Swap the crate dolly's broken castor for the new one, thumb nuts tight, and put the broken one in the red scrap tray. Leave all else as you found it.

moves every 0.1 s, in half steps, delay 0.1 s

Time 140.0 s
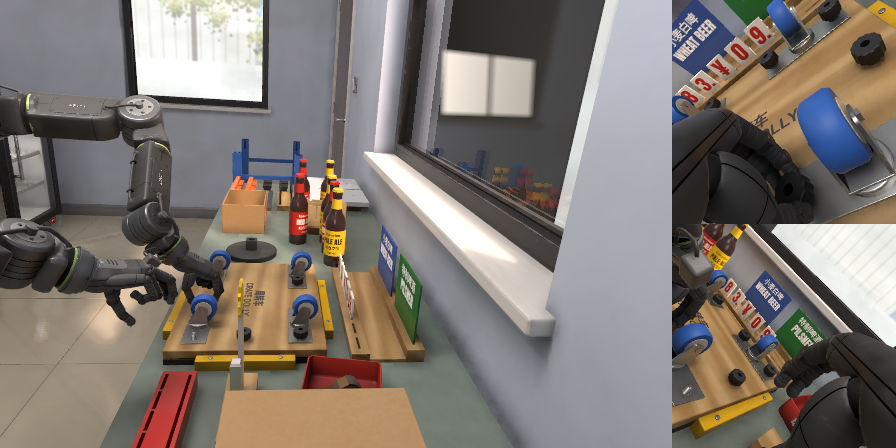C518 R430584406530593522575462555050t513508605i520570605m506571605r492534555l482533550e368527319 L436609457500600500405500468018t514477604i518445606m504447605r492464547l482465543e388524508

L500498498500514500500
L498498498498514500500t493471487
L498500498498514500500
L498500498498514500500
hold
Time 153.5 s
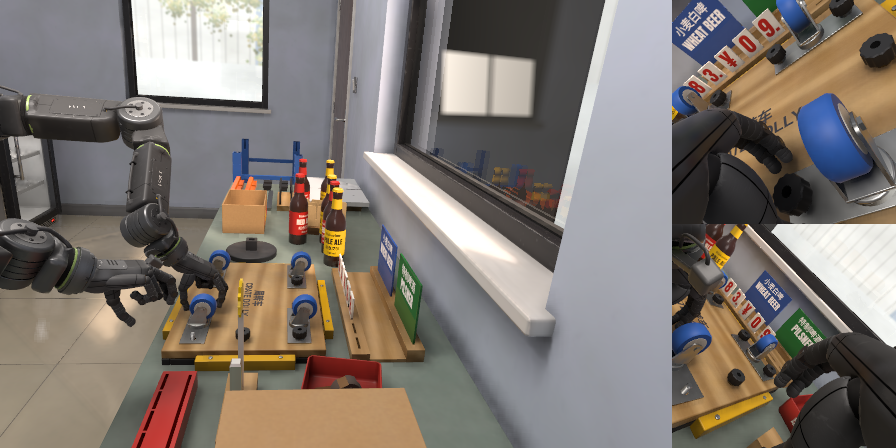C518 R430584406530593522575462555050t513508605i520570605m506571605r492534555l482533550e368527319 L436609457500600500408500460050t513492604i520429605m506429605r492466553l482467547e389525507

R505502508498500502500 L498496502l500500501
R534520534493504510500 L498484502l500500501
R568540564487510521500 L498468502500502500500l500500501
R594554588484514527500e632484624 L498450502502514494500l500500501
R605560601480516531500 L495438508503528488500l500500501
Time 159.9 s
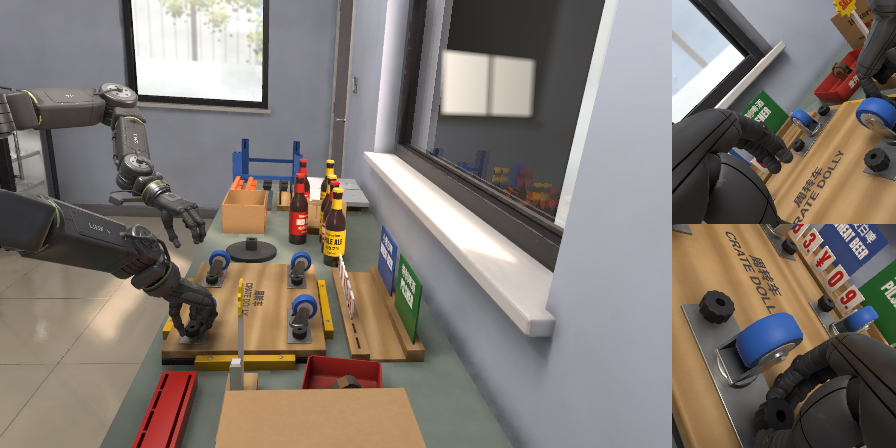C518 R438608431500600500581500558019t513522604i520553606m505554605r492535547l482535543e398527355 L421584480534593485415538537050t513492604i520429605m505429605r492466556l482467550e352520555

R498500498500556500500
R498500498500578500500e508532530
R498500498500584498500
R498498498500564498500
R498500498500538498500
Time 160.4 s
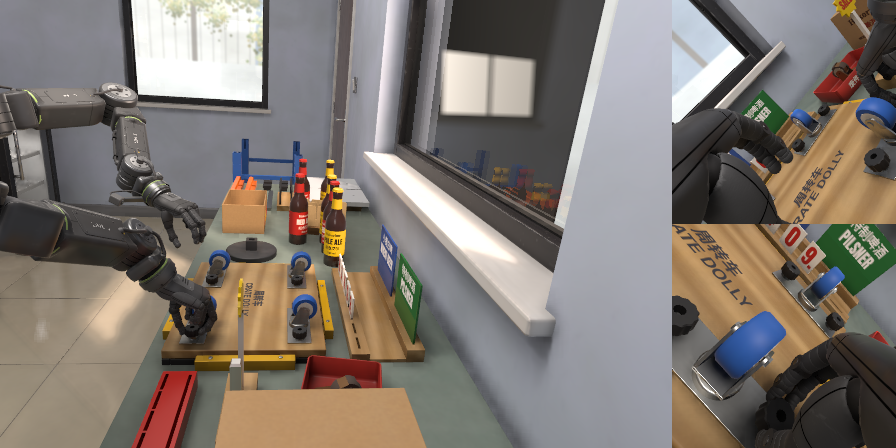C518 R438608431500600500598500522019t512522604i520553606m505554605r492535547l482535543e399531358 L421584480534593485415538537050t513492604i520429605m505429605r492466556l482467550e352520555

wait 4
Rt502516495i499491497m500492497
Rt501505499i499497499m500497499
Rt500499500i500501500m500501500
Rt500499500i499502500m500501500
Rt500498500i500502500m500502500
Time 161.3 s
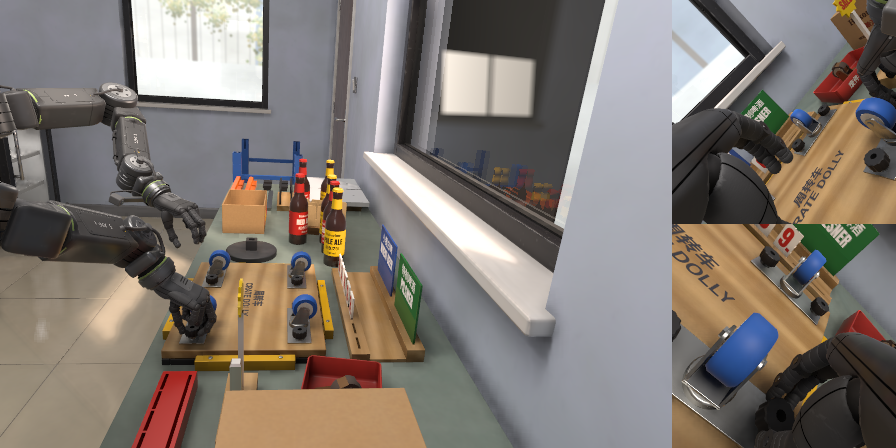C518 R438608431500600500599500511022t512520605i520554606m505556606r492535547l482535543e399533361 L421584480534593485415538537050t513492604i520429605m505429605r492466556l482467550e352520555

Rt500498500i500502500m500502500
R498498498t500495500i500507500m500506500r500500501l500499501
Rt500494500i500509500m500507500r500499504
Rt500496500i500507500r500499503l501498504
Rt501499500r500499506l500499503
Rl501499505
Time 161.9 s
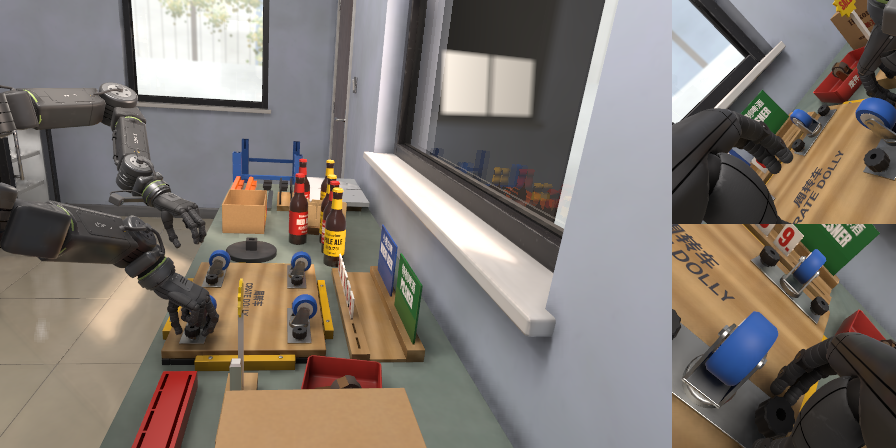C518 R438608431500600500599500511036t512515605i520563606m505563606r492535550l482534544e399533361 L421584480534593485415538537050t513492604i520429605m505429605r492466556l482467550e352520555

hold
Rr500500502l501500503
hold
R500500500l500500501
R510500499
R518500503
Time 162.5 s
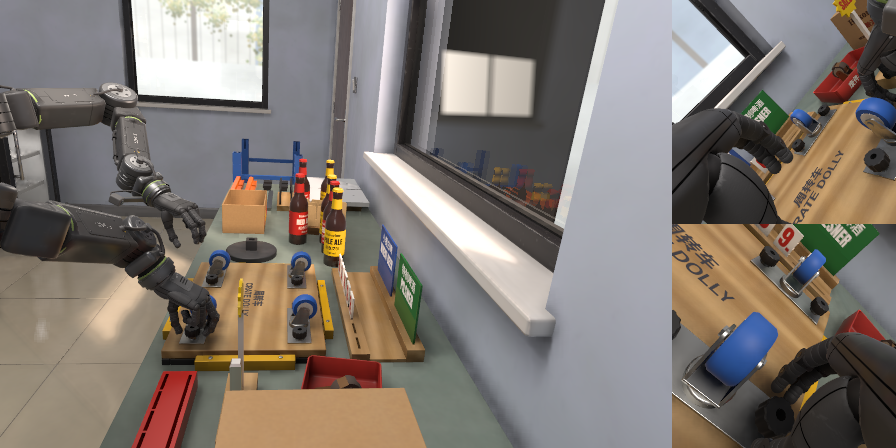C518 R438608431500600500599500511036t513515605i520564606m505564606r492534555l482533550e399533361 L421584480534593485415538537050t513492604i520429605m505429605r492466556l482467550e352520555

R521500511
R517500519
R519500521
R523498521t501506500
R529498510t502509500 L500500500
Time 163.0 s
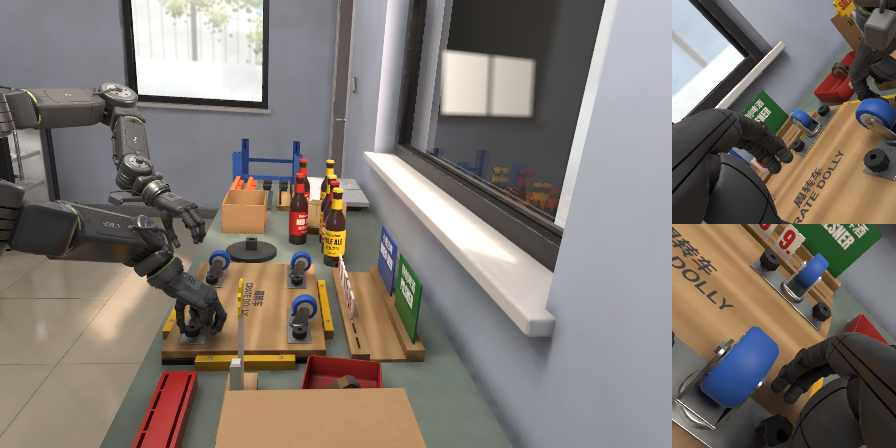C518 R442608433500600500599500511043t511509605i520564606m505564606r492534555l482533550e400533364 L421584480534593485415538537050t513492604i520429605m505429605r492466556l482467550e352520555

R532498498t501511500e505496516
R529500486t499512499
R522500475t496511499
R510498467t494508499
R500498464t493505499
